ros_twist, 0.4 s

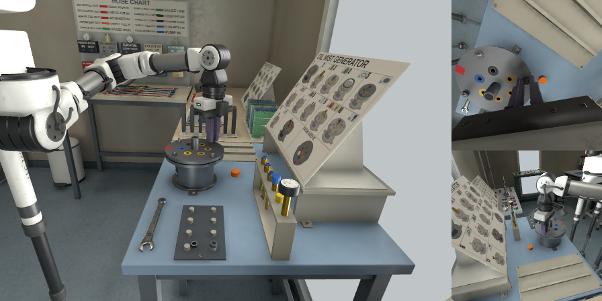R 649 111 969, 0 0 -100, 85 52 0, 12. Camera 485 -579 1237, 26 88 -40, 96 -27 5

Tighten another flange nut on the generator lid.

twist: {linear: {x: 0.000, y: 0.000, z: -0.001}, angular: {x: 0.00, y: 0.00, z: -2.17}}
gripper: {position: 0.000}
